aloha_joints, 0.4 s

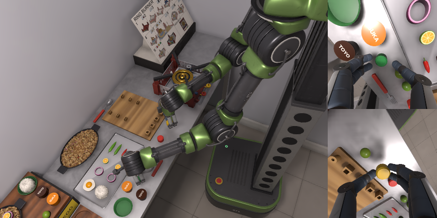R joints -54 25 62 -37 -92 -81, 434 172 915, -3 4 -100, -72 70 5, 24, tips 0 -21 144, 12 20 146, -12 20 146. L joints 37 13 74 37 -83 94, 495 463 891, -3 4 -100, 71 -70 -5, 43, tips 0 31 145, 12 -30 147, -12 -30 147. Torso joints 786. Base. Camera 134 847 2011, 26 -54 -80, -95 -31 -9
[0.652, 0.231, 1.296, 0.649, -1.444, 1.649, 0.34, 0.000, 0.031, 0.145, 0.012, -0.030, 0.147, -0.012, -0.030, 0.147, -0.949, 0.429, 1.078, -0.638, -1.603, -1.408, 0.19, 0.000, -0.021, 0.144, 0.012, 0.020, 0.146, -0.012, 0.020, 0.146, 0.786, 0.000, 0.000, 0.000]

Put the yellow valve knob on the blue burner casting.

[0.652, 0.231, 1.296, 0.649, -1.443, 1.648, 0.34, 0.000, 0.031, 0.146, 0.012, -0.029, 0.146, -0.012, -0.030, 0.147, -0.973, 0.118, 1.673, -0.670, -1.839, -1.561, 0.07, 0.000, -0.010, 0.141, 0.012, 0.009, 0.143, -0.012, 0.012, 0.143, 0.786, 0.000, 0.000, 0.000]
